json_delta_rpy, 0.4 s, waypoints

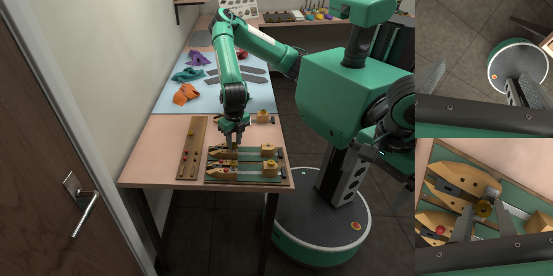R 509 -34 889, 0 0 -100, -98 -17 0, 32. L 398 399 1058, 0 0 -100, 0 -100 0, 110. Base. Camera 828 599 1492, -25 -74 -63, -93 37 -7

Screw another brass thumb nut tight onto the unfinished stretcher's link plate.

{"right": {"position": {"x": 0.1, "y": 0.2, "z": 2.1}, "rotation": {"roll": -0.1, "pitch": 0.1, "yaw": 8.1}, "grip": 0.34}, "left": {"position": {"x": 0.2, "y": 0.0, "z": 0.0}, "rotation": {"roll": 0.1, "pitch": -0.1, "yaw": 0.0}}, "base": {"forward": -0.1, "left": 0.0, "turn_left": 0.0}}
